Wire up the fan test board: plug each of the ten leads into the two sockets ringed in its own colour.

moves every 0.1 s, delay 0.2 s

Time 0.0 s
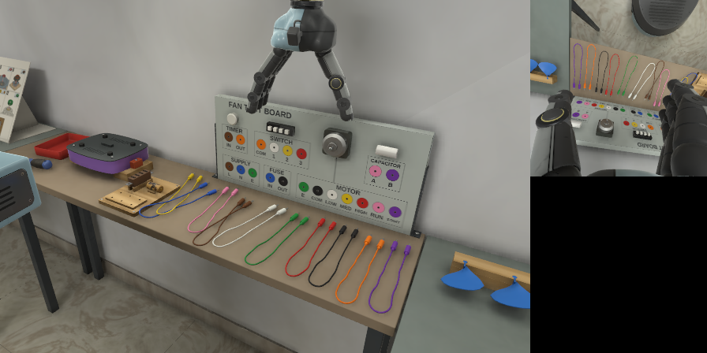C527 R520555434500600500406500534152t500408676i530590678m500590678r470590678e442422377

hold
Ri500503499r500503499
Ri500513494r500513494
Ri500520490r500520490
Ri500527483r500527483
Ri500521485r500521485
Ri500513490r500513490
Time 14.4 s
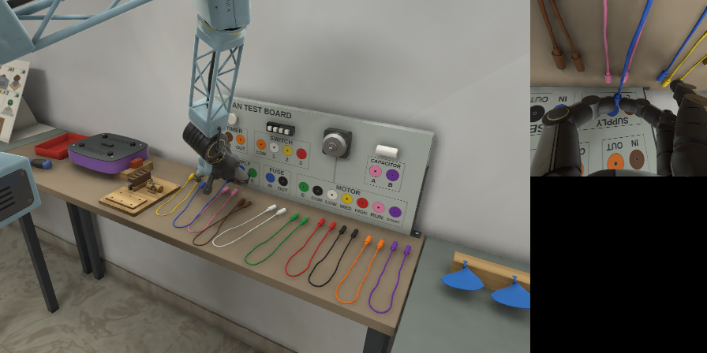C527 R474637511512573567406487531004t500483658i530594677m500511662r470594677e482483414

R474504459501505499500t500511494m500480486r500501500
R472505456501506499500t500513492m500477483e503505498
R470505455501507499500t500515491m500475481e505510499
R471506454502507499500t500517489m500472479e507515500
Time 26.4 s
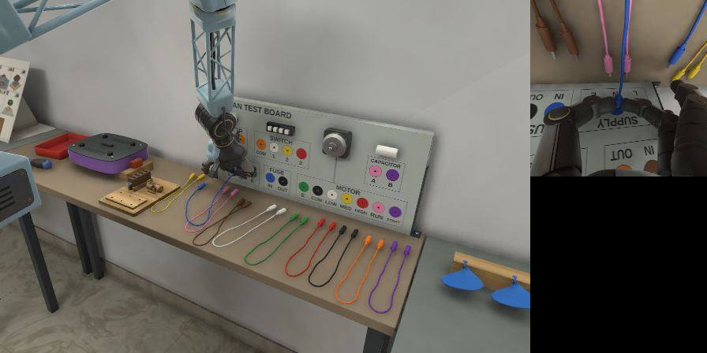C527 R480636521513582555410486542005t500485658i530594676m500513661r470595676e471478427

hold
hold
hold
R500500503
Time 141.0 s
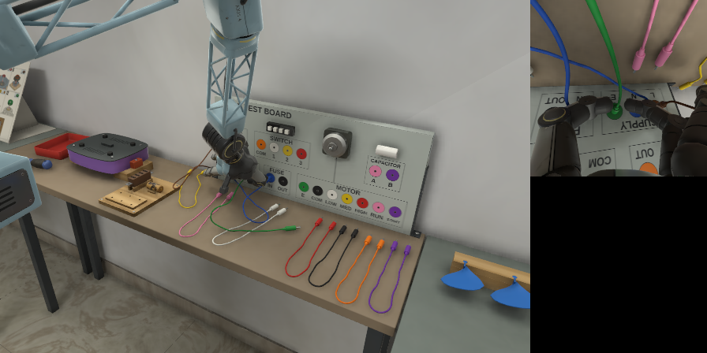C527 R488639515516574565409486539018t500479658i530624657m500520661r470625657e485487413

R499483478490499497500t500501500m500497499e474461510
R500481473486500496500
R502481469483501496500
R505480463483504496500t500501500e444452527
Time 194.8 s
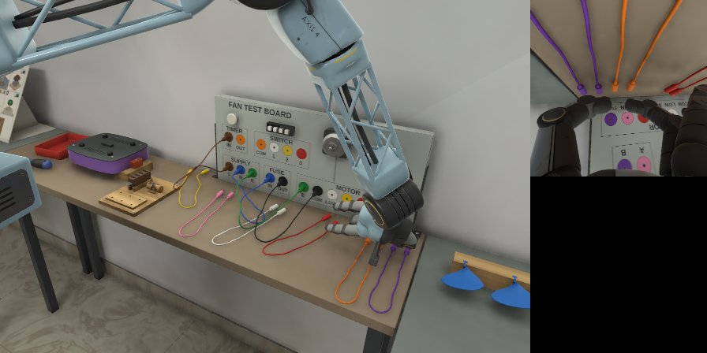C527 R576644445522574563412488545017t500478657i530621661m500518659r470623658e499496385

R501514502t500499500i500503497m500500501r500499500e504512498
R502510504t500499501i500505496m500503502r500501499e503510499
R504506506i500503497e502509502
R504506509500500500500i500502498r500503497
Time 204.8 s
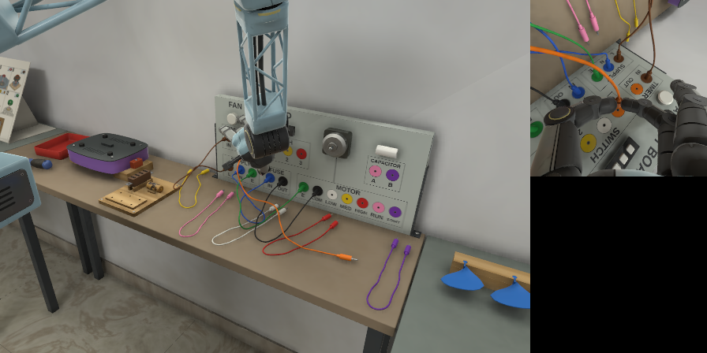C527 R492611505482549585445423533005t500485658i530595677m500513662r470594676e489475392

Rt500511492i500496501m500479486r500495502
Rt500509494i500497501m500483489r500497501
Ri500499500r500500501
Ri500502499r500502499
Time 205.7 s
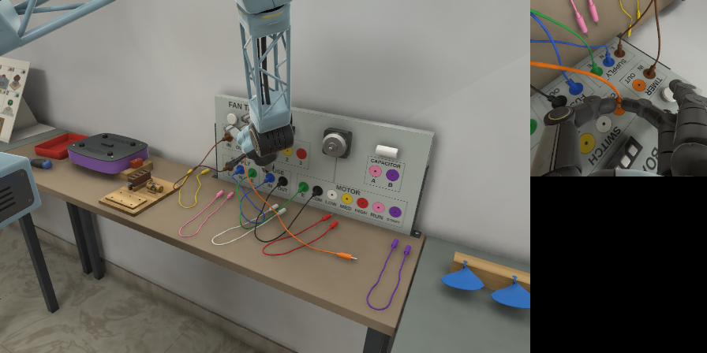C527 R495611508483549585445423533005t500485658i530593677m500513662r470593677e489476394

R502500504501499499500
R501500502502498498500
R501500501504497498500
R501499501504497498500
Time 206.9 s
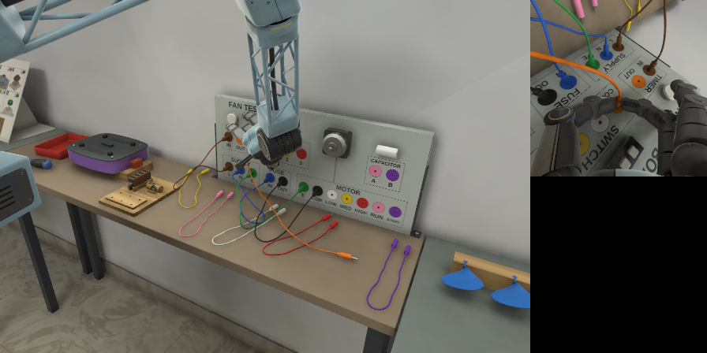C527 R497610512480544587441424525004t500485658i530595676m500513661r470594677e491481394

Rt500510494m500482489
R499501500t500499500m500499500
R496502499501498499500m500501500
R493502498502496498500t500499500
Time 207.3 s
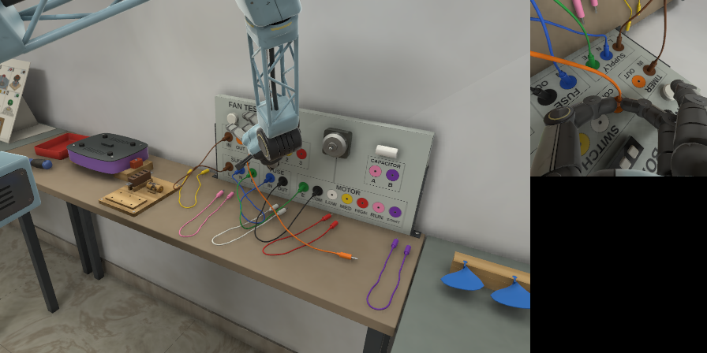C527 R497610512480544587441423525004t500485658i530595677m500513662r470594677e491481394

R493503498502496499500t500499500m500502500
R493503499501497499500t500498500m500502500
R495503500t500494500i500502499m500505500r500502499
Rt500493500i500516492m500505499r500515492
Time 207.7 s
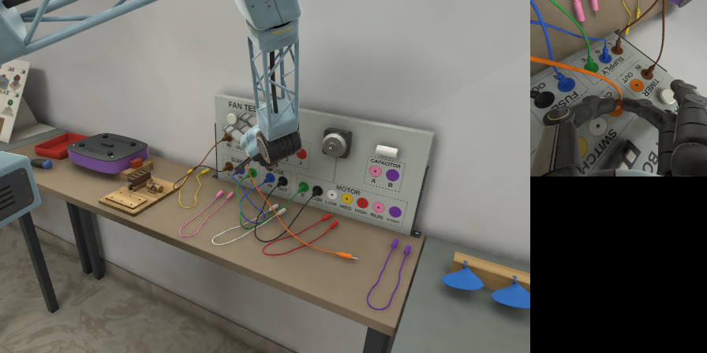C527 R495611512477543588438424521007t500484658i530595677m500514662r470594677e492482394

R499500500t500496500i500522487m500503499r500520489
Rt500504500i500525482m500496499r500526482
Rt500507500i500516487m500494499
Rm500494499
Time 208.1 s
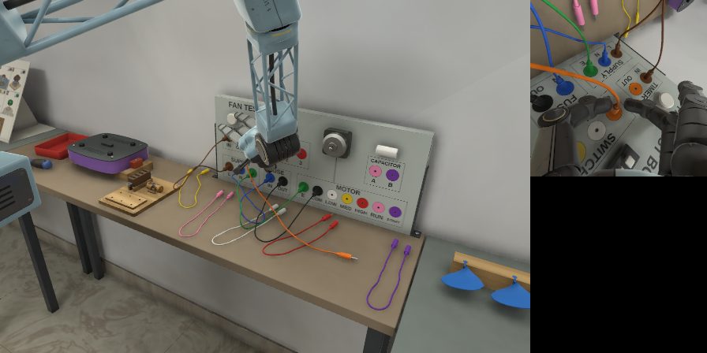C527 R494612512476542587438424520017t500478658i530609670m500519661r470607670e492483395

Rt500505500m500495500r500504497
Rt500499500m500495500
Rm500495500
Rt500503498i500498502m500495497r500498502
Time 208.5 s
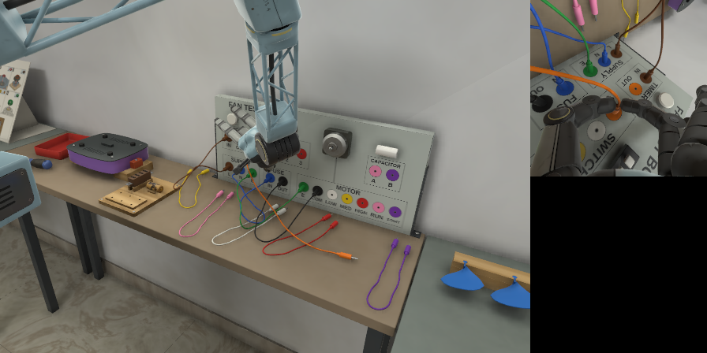C527 R493612512476542587438424520004t500484658i530624657m500512660r470625656e492483395

Rt500507497i500495505m500492495r500495505
Ri500493506r500491507
Ri500492506r500492507
R500500501t500506497i500492506r500492506
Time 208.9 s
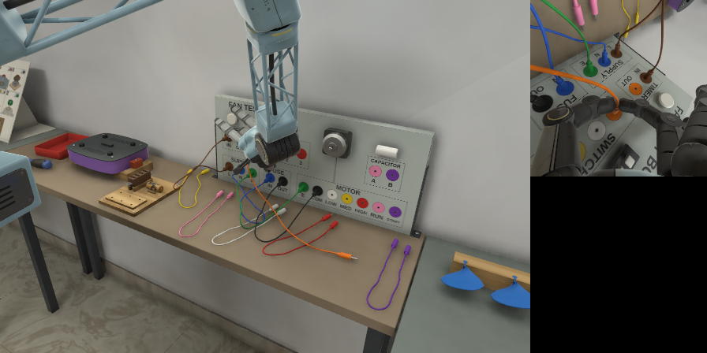C527 R493612512476542587438424520001t500484658i530623658m500509660r470623658e492483395

Ri500492506r500492506
R501500502t500507496i500492505m500491495r500492505
R502499504t500508496i500492505m500490494r500492505
R503499506i500492505m500488493r500493504
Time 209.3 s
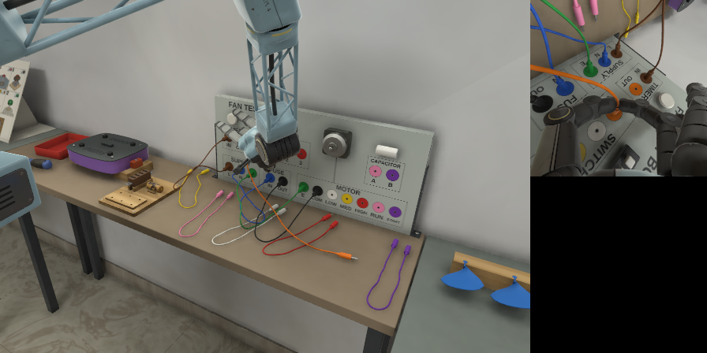C527 R493612512476543587438424520001t500485658i530613666m500509659r470613667e492483395

R503499507t500509495i500492505m500487492r500493504
R504499508t500510495i500492504m500485492r500494503
R504499509t500511494i500495502m500485491r500495503
R504500508i500497501r500496502
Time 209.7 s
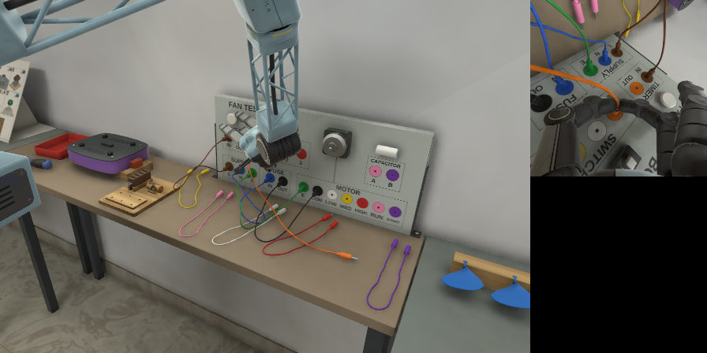C527 R494612513476543587438424520000t500485657i530603673m500509659r470603672e492483396

R503500508501500500500t500510495i500497501m500485492r500496501
R504500509
R504500509i500498501r500497501
hold
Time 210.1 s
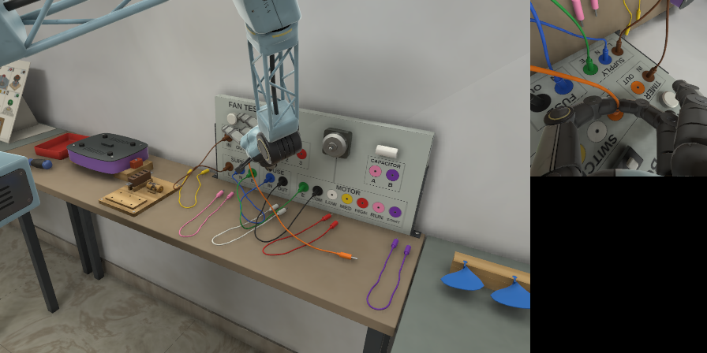C527 R495613514476543587438424520000t500486656i530597675m500509658r470597675e492484397

hold
R503499507r500501500
R502498505t500504499i500508496m500491496r500508496
R501498503t500496501i500517491m500503500r500519489
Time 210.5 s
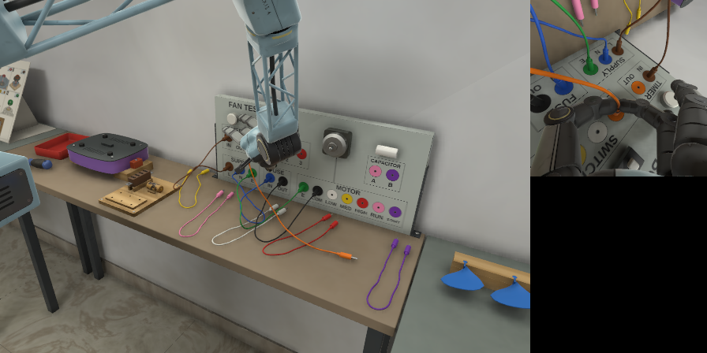C527 R495613514477542588438424520000t500487655i530595676m500509658r470594676e492484397

R501498502t500490503i500522487m500512502r500522487
R500498501t500490503i500519487m500513502r500517489
R498499498t500491503i500513490r500513490
R497499494t500495501i500508493
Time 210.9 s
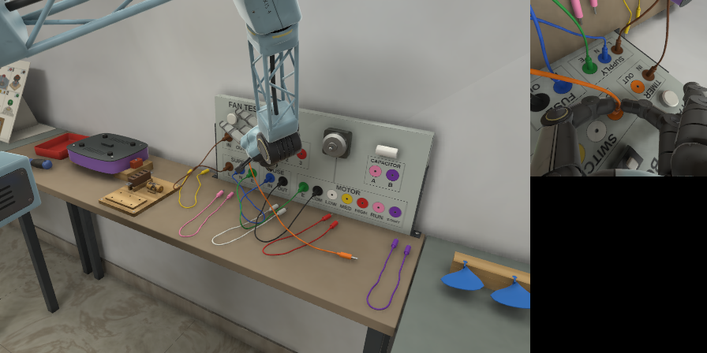C527 R495612514477542588438424520011t500481657i530614666m500516659r470616665e492484397

R497499491t500499500m500501500r500505496
R496498487r500502498
R493497483i500503498e501493487
R491492479e500488484
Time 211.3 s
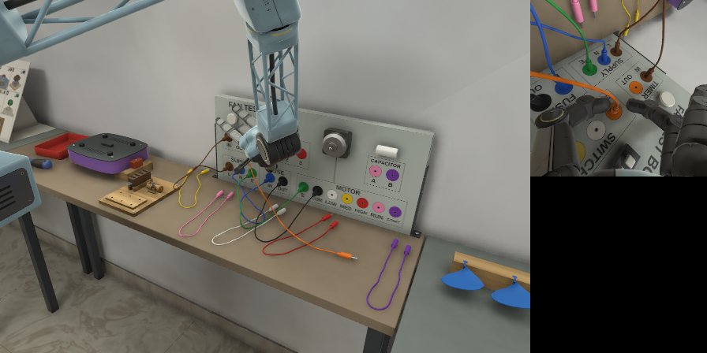C527 R494612512476542588438424520023t500475658i530623659m500522660r470624658e492483396

R489488475i500502498e498483481
R487482469499503499500
R485481463498507497500
R486486464498511495500e492472472
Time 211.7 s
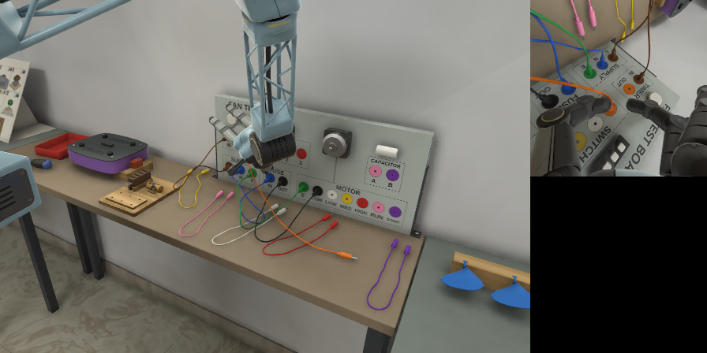C527 R490608503477542588438424520023t500476658i530625656m500522660r470624657e492478389

R490495470497513495500e493480481
R497503475496515495500
R504505478495516494500
R510508479494517494500
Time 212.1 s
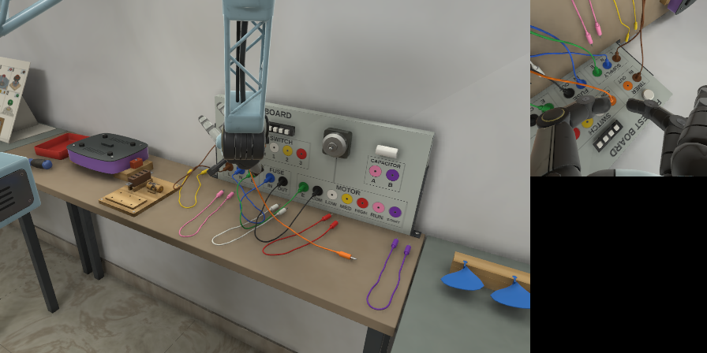C527 R486604489494546588437429533023t500476658i530625656m500522660r470624657e488467380

R516509480494518494500
R520510481493518494500
R522510482493518494500
R524511483493518495500
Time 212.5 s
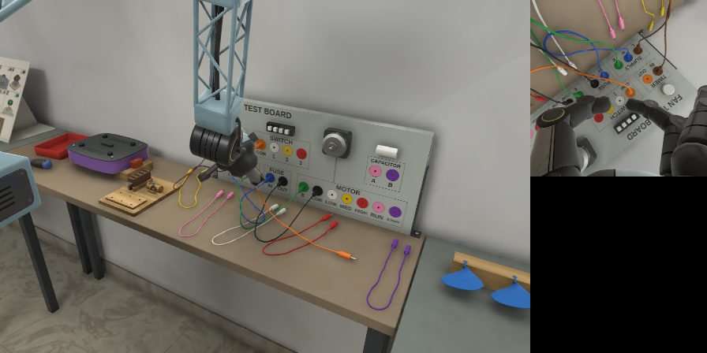C527 R492607480519553583442438553023t500476658i530625656m500522660r470624657e482461386

R525511484492519496500
R526511485492519496500e486498528
R526511485492518496500e486500528
R528512484492518497500e486501529
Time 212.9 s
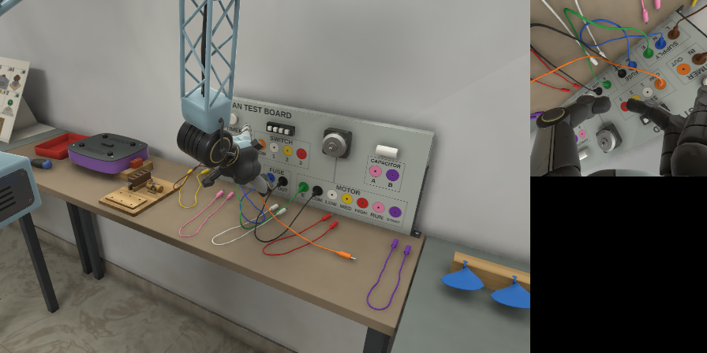C527 R502612472541559569454447572023t500476658i530625656m500522660r470624657e477458396

R529512486492519498500e485501531
R529512486492519499500
R530512485491519499500
R530512485491519499500
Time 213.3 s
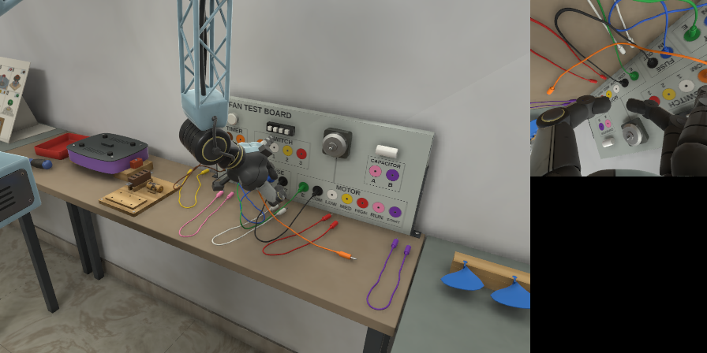C527 R513617465558564550473457586023t500476658i530625656m500522660r470624657e472459406

R530513486491519500500
R530513485492519501500e487510528
R531513484492518501500e488512527
R532513483492518501500e488515529
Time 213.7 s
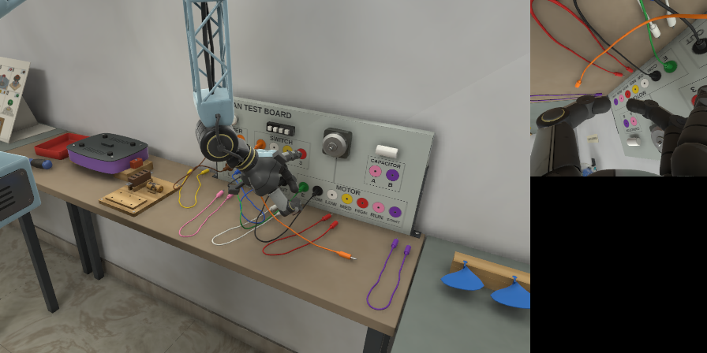C527 R526622458568569526496469595023t500476658i530625656m500522660r470624657e466461418

R532513483492518502500e487517531
R533514481493518503500e495520523
R535515478493518503500e503522515
R533514478494516503500e510523507
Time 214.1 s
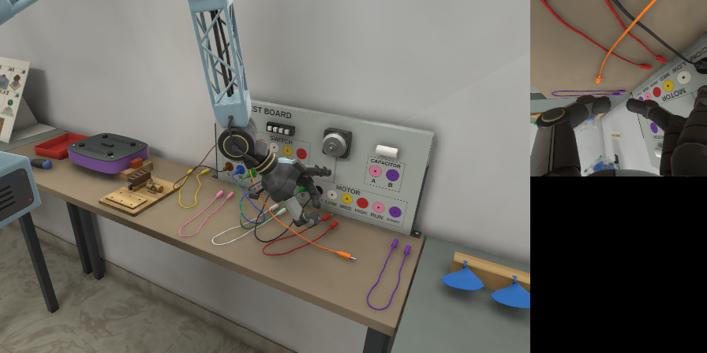C527 R538628449569572500521479596023t500476658i530625656m500522660r470624657e462466428

R528512482495512502500e510519504
R518507489497507501500
hold
R502500500500501500500
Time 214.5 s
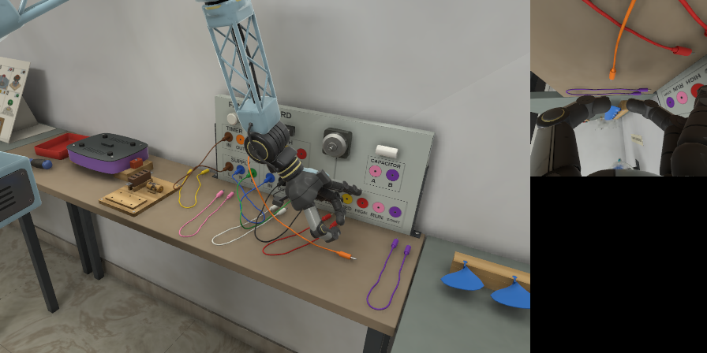C527 R550633440565574481540488591023t500476658i530625656m500522660r470624657e465475431

hold
R500500500
hold
hold
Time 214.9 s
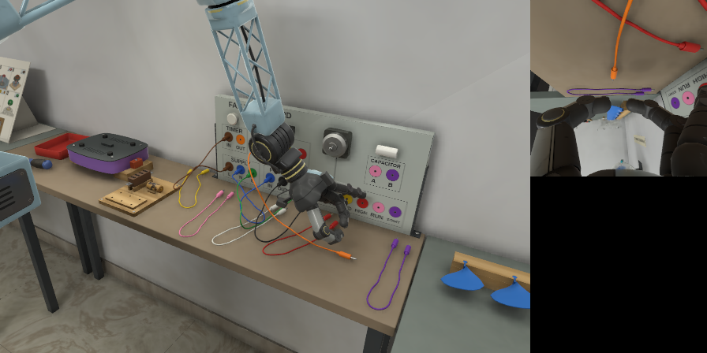C527 R551634440564574480541489590023t500476658i530625656m500522660r470624657e466476432

hold
R501499500
hold
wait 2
R500511499500501500500
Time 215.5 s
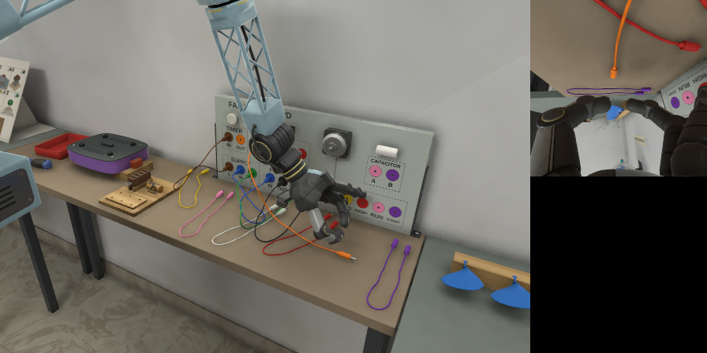C527 R551634440564574480541489590023t500476658i530625656m500522660r470624657e466476432

R500523499
R501530499500501500500
R501528500500501500500
R500523499
